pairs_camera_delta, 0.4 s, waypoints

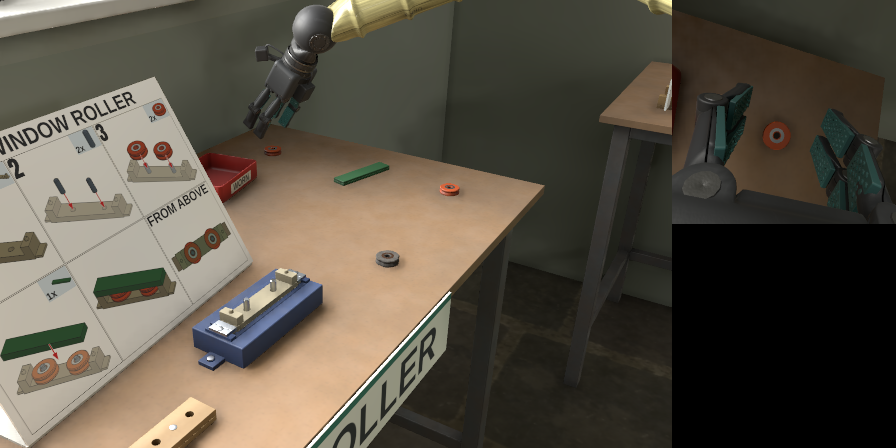R -139 -212 1416, -45 62 65, 55 -38 74, 70. Camera 523, 1 -89 -45

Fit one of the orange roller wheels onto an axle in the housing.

position x=+0 y=+36 z=+20 rotation rx=+0.0 ry=-0.1 rz=+0.0 grip=-19
